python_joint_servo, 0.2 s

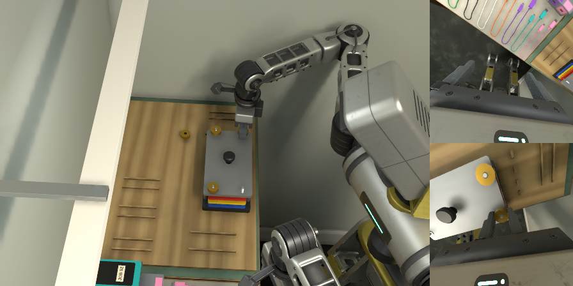R joints 82 120 -86 128 -89 85 -146, 206 -470 920, 0 0 -100, -43 -90 0, 27. L joints 109 30 -82 111 -67 100 -96, 347 75 1075, 0 0 -100, 0 -100 0, 110. Torso joints 380. Base. Camera 655 486 2103, -23 -60 -76, -95 31 4
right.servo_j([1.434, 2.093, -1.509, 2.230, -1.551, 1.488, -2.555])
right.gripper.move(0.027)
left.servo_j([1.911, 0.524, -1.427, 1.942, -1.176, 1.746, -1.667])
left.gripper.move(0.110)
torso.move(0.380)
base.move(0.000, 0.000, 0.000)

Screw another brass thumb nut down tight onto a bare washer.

right.servo_j([1.467, 2.090, -1.546, 2.228, -1.568, 1.491, -2.084])
right.gripper.move(0.000)
left.servo_j([1.903, 0.526, -1.432, 1.949, -1.185, 1.739, -1.666])
torso.move(0.385)
